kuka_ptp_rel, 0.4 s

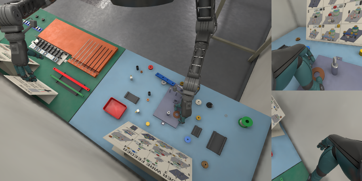R joints -30 59 47 129 66 -80 14, 405 -467 411, 0 0 -100, 100 0 0, 96, tips 15 -12 123, 21 106 124, 4 106 125, -13 107 122. L joints -5 19 -17 91 11 -39 42, 500 204 28, 10 -35 -93, -96 -27 -1, 32, tips 16 -14 109, 16 -80 110, 6 -44 74, -10 -40 66. Torso joints 525. Base. Camera 751 64 974, -40 -12 -91, -6 99 -10

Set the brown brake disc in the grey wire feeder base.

L: PTP_REL {A1 -1.06, A2 0.26, A3 0.19, A4 0.18, A5 -0.05, A6 0.86, A7 0.00}
L: GRIP(32.6)
